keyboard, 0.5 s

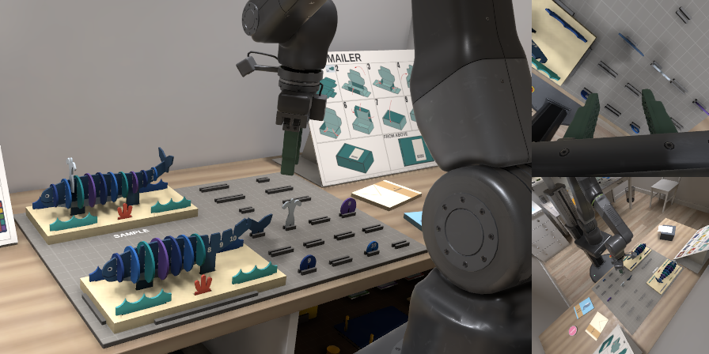R 69 328 958, -1 100 -1, 17 1 99, 48. Base. Camera 487, 3 35 94, 100 -9 0

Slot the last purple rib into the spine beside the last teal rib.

> d70 f17 w80 e20
